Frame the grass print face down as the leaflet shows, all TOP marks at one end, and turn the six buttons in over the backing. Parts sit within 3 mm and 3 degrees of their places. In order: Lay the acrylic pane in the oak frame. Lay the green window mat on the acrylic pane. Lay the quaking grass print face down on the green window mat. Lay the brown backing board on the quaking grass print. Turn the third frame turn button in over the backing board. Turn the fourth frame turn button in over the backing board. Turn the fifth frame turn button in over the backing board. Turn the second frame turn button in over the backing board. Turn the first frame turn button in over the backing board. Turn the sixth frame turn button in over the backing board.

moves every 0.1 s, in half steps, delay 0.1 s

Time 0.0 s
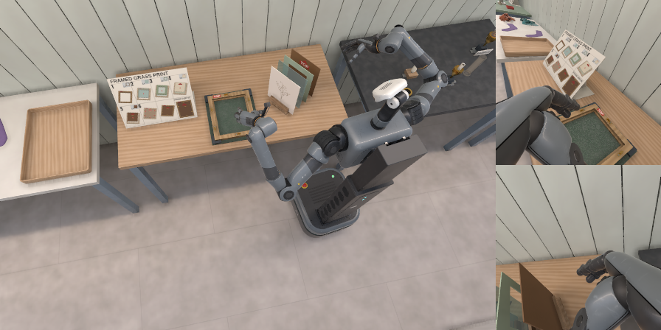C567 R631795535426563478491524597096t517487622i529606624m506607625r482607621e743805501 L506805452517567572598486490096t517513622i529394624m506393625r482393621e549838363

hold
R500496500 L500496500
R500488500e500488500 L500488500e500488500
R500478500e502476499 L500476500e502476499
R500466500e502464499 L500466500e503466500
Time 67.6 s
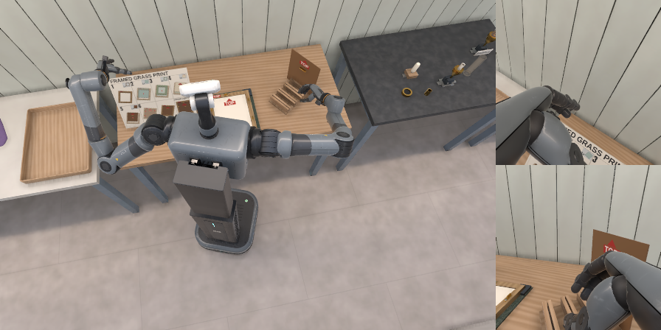C567 R577829495437575518496474597030t517524624i526570624m506570625r485570621e596762386 L359760477549567556582486445096t517513622i529394623m506393625r482393621e355792379

R559496528495534516500
R557498532495534516500
R557500534495534516500
R555500538497534515500
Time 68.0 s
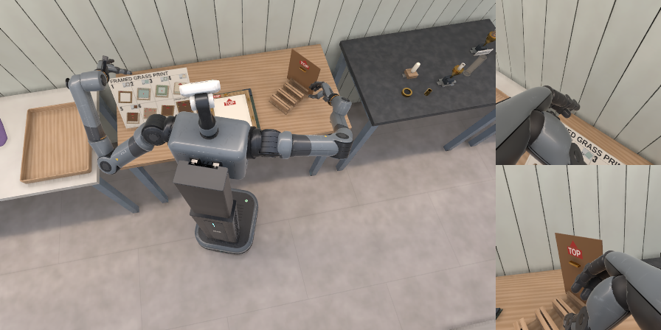C567 R590827501433568531524479595030t517524624i526570624m506570625r485570621e595765387 L359760477549567556582486445096t517513622i529394623m506393625r482393621e355792379

R552504541495534516500
R549506543495534516500
R544510547495532516500
R539512548497530515500
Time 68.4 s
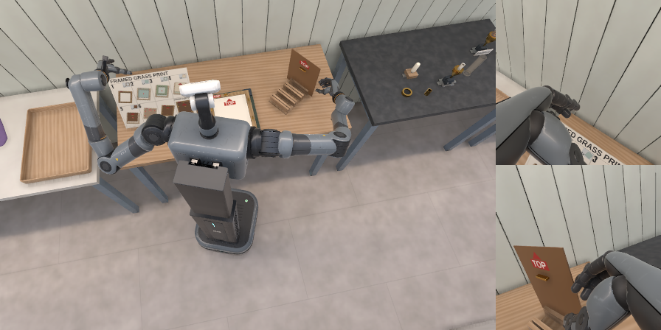C567 R603828511435559548552488585030t517524624i526570624m506570625r485570621e593770393 L359760477549567556582486445096t517513622i529394623m506393625r482393621e355792379

R523514540497526512500
R509514528496520508500
R502506516
hold
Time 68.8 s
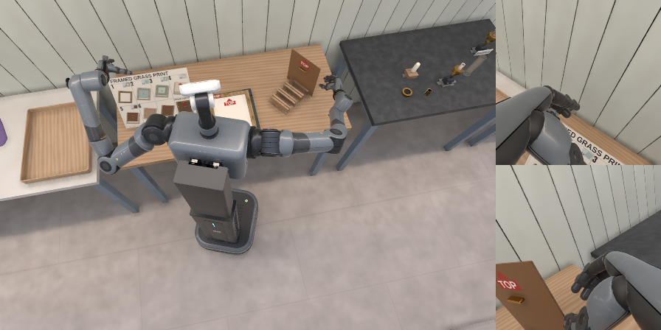C567 R608831519438555556565495576030t517524624i526570624m506570625r485570621e592773396 L359760478549567556582486445096t517513622i529394623m506393625r482393621e355792379

hold
hold
R487510510t500503500i500498500m500497500r500498500
R473522521502500499500t500506500i500496500m500495500r500496500
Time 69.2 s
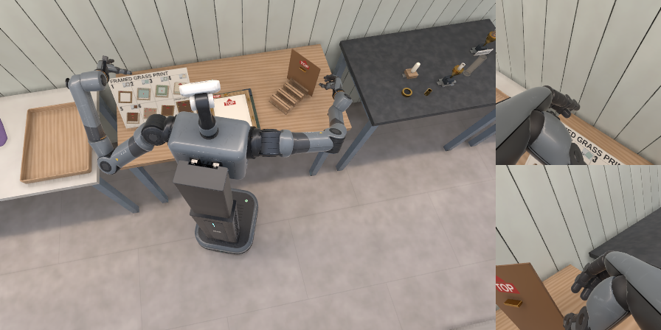C567 R608831519439555557566495575030t517524624i526570624m506570625r485570621e591774397 L359760477549567556582486445096t517513622i529394624m506393625r482393621e355792379

R464528528i500496500m500495500
R461530528503502498500t500505500i500496500m500495500r500496500
R460530531t500504500i500496500m500495500r500496500
R462530529t500504500i500496500m500495500r500496500
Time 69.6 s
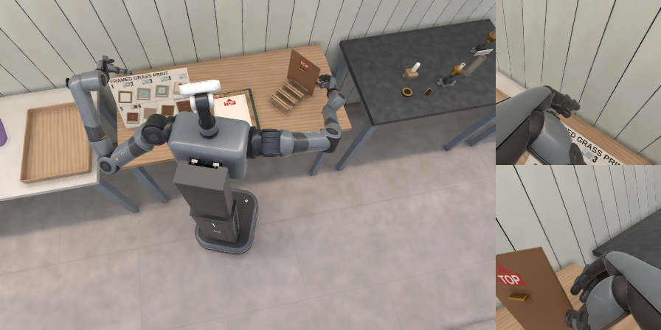C567 R601836525440555558566494575019t517529624i525566624m506565625r486566621e588780400 L359760478549567556582486445096t517513622i529394623m506393625r482393621e355792379

R468526527t500504500i500496500m500495500r500496500
R474522522502500499500t500504500i500496500m500495500r500496500
R485512514t500504500i500495500m500495500r500496500
Rt500504500i500495500m500495500r500496500
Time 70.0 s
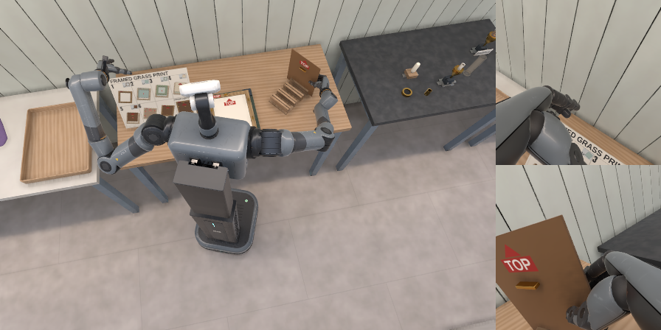C567 R594842531440555558566493575009t517534624i525561625m506558625r486561621e583786405 L359760477549567556582486445096t517513622i529394624m506393625r482393621e355792379

R503500498t500504500i500495500m500495500r500496500
Rt500504500i500495500m500496500r500496500
R502500499t499500500i500495500m500499500r500496500
R498500501t500506498i500497499m500497498r501493500
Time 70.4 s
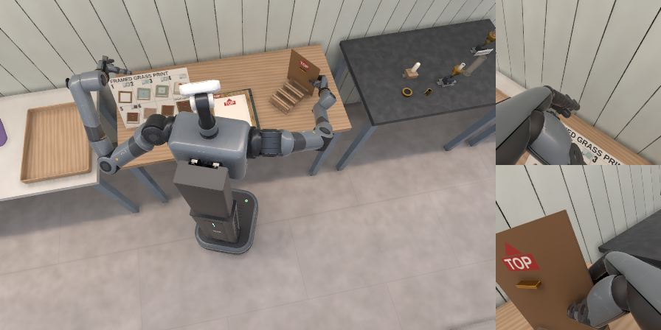C567 R594843531440555558566492575001t517537624i524556625m506554626r487557621e583787406 L359760477549567556582486445096t517513622i529394623m506393625r482393621e355792379

R500498500t502518493i499492496m500494497r501493500 L501500502
R500480500t504530486i499486493m500491495 L500500500
R499460498t505531485i499485493m500490495r500495498
R496442498i499484493r501494497
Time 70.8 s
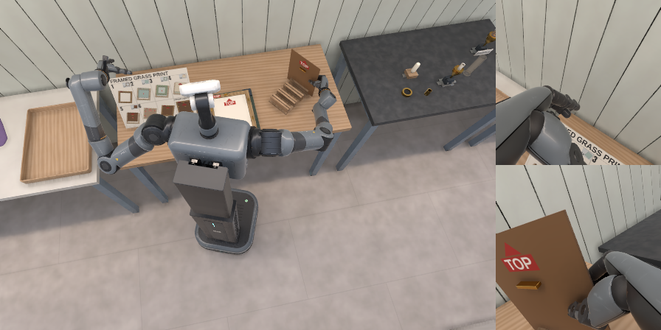C567 R594841531440555558566493575000t517539623i524554624m506553625r487552622e583786405 L359760478549567556582486445096t517513622i529394623m506393625r482393621e355792379

R492434496498500501500
R470434493488502501500
R441440490477502503500i499484492
R418448485471502502500
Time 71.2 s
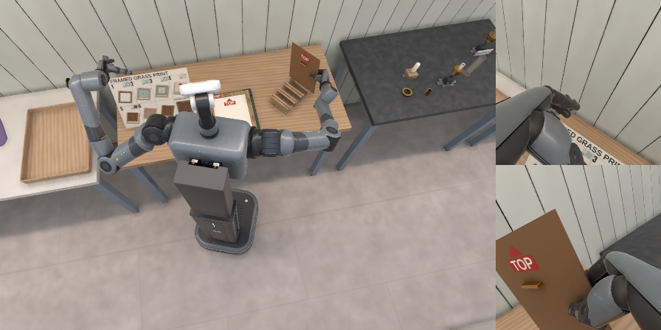C567 R591829531441557557567495574000t517539623i524554625m506552624r487549620e589776401 L359760478549567556582486445096t517513622i529394623m506393625r482393621e355792379

R409454480467504500500
R403460476464504500500
R405464472463502498500
R406472469460500498500 L500500500
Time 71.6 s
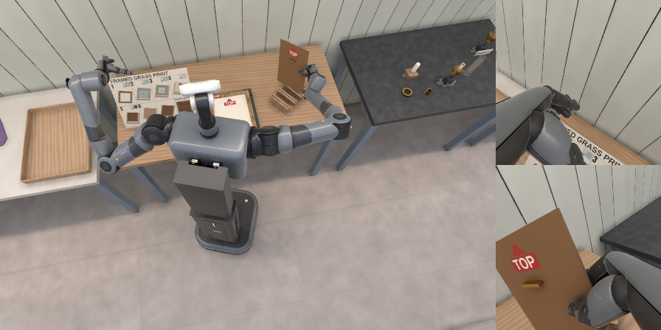C567 R572819527441568544569513571000t517540623i524554624m506552624r487549620e594752404 L359760478549567556582486445096t517513622i529394623m506393625r482393621e355792378

R404476470460498498500
R403480469460496498500
R403486469460494498500
R404490470462492497500
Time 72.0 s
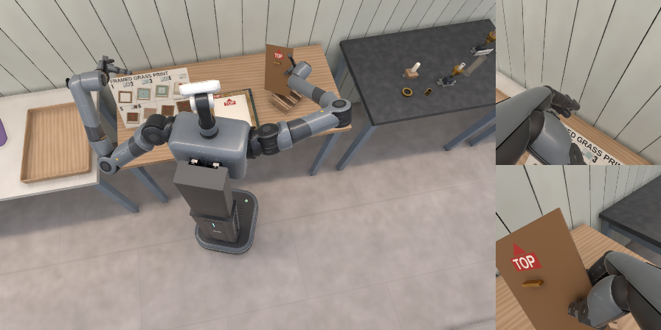C567 R551814520442578523569532565000t517540623i524554624m506552624r487549620e591740410 L359760478549567556582486445096t517513622i529394623m506393625r482393621e355792379

R405494472463492498500
R407500471463492498500e464488561
R408504470462492497500e457492566
R408510470464490495500e451498568
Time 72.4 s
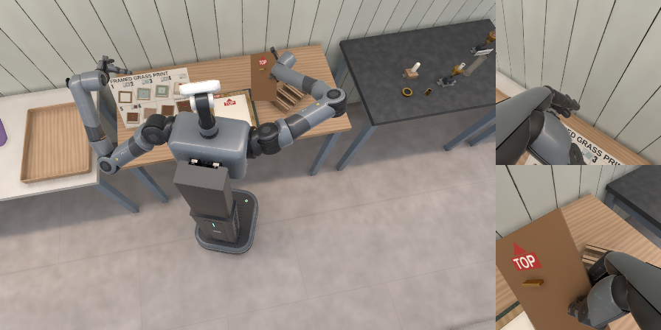C567 R529814511443582494567550555000t517540623i524555624m506552624r487549620e583737425 L359760478549567556582486445096t517513622i529394623m506393625r482393621e355792379

R410516468464490495500 L499500498
R412520467465490497500
R410524466465492497500
R410530466464492495500
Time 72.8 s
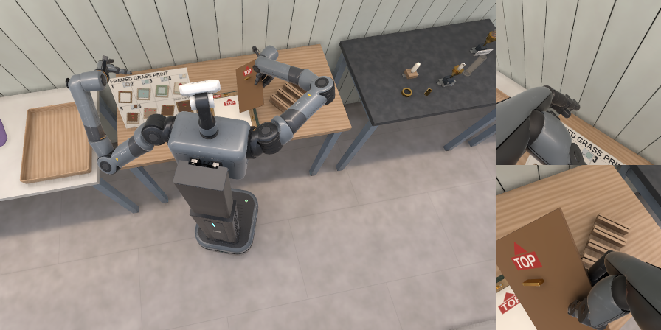C567 R512817504446579471565561546000t517540623i524555624m506552624r487549620e575738435 L359760478549567556582486445096t517513622i529394623m506393625r482393621e355792378

R412536464464490495500
R415542465466490496500e420532554
R422542467469492496500e420532547
R442538477476496496500
